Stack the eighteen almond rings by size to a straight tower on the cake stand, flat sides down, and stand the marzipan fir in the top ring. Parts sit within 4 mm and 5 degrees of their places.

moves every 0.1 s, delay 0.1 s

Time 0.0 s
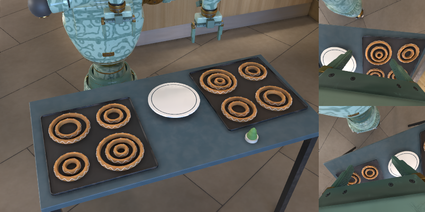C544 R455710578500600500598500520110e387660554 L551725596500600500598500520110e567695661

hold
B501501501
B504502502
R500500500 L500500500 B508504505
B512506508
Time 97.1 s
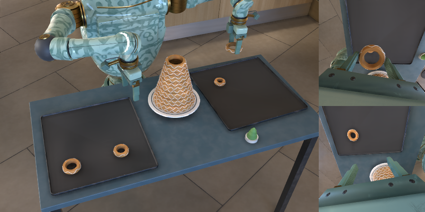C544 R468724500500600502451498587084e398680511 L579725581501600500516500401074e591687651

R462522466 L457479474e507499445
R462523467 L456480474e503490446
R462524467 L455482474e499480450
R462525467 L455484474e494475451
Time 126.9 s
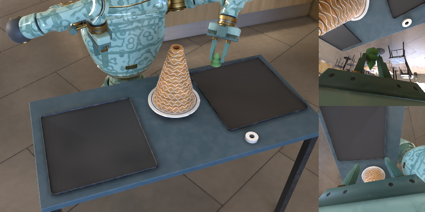C544 R444697516499600501451499587072e376666519 L547696517476582448590500457032e590669610

L455481528500511500500
L454485529501511500500
L455491529501511501500e496489500
L457495527501511501500e495488499
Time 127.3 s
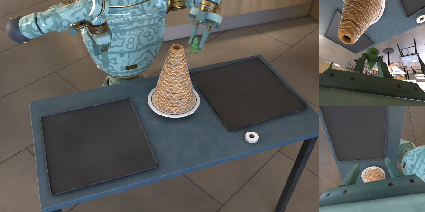C544 R444697516499600501451499587072e376666519 L528688529468582453582499443032e588664611

L464499523501511501500
L471501519500511500500
L481502513500509500500
L490502507501506501500
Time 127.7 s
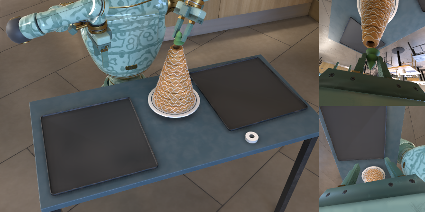C544 R444697516499600501451499587072e376666519 L514688538461582458572499431032e587661610

L495501503
hold
hold
hold
L501503501499500499500
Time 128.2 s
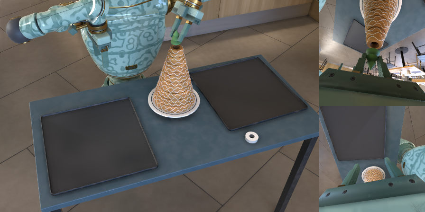C544 R444697516499600501451499587072e376666519 L512688540459582461570500428032e587661609

L501508501
L500510501
L500510501500500499500
L501508501
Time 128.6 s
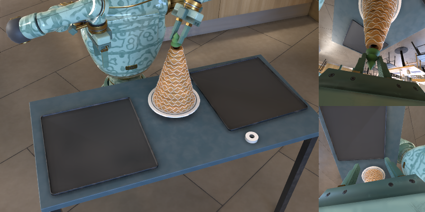C544 R444697516499600501451499587072e376666519 L513691540460582460570499428032e587662610

L501506501
L500503501
L499501501500500500516
hold
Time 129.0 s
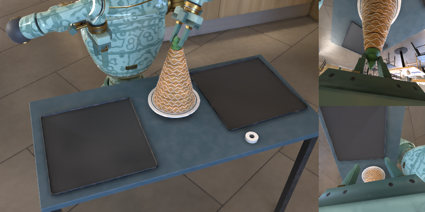C544 R444697516499600501451499587072e376666519 L513694540460583460570499428032e588664610

L500500500
hold
L500499501
L502495503
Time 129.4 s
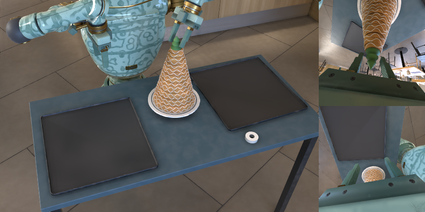C544 R444697516499600501451499587072e376666519 L513694540460583460570499428048e588664609

L504489506
L508482509
L512476512
L518471515
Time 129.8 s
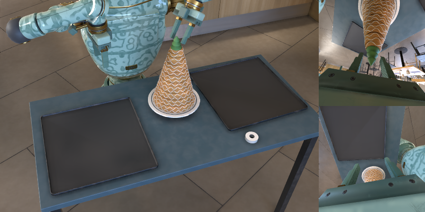C544 R444697516499600501451499587072e376666519 L515690542460583460570499428048e588663612

L525470516
L534479515
L543491513500500500522
L547500511
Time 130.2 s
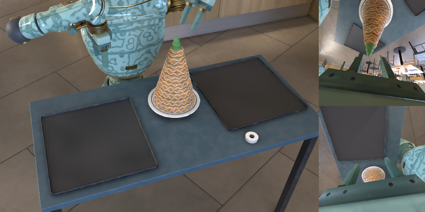C544 R444697516499600501451499587072e376666519 L526679548460582460570498429048e590664621

L547505510
L544509510
L541512509500500500500
L533514507
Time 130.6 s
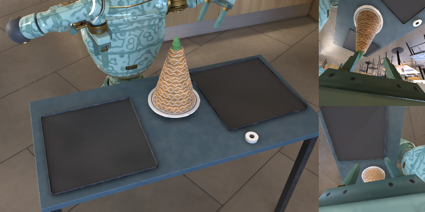C544 R444697516499600501451499587072e376666519 L546680553460582460570499429070e593673632

L524514506
L514511504
L507506502
L503503500
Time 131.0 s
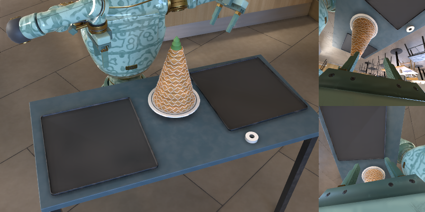C544 R444697516499600501451499587072e376666519 L557686555460582459570499429070e593679638

hold
hold
L499499501
hold
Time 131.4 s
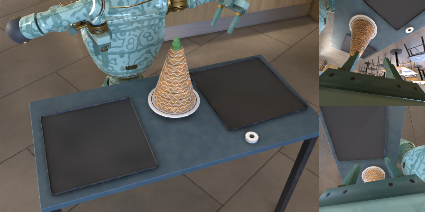C544 R444697516499600501451499587072e376666519 L558687555460582460570499429070e593679638

hold
hold
hold
hold
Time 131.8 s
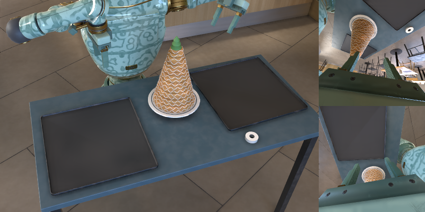C544 R444697516499600501451499587072e376666519 L558687555460582460570499429070e593679638

hold
hold
hold
hold
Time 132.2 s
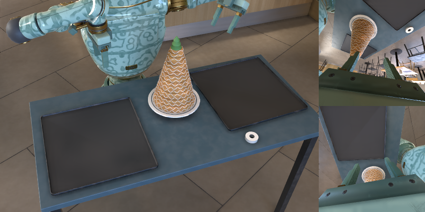C544 R444697516499600501451499587072e376666519 L558687555460582460570499429070e593679638

done
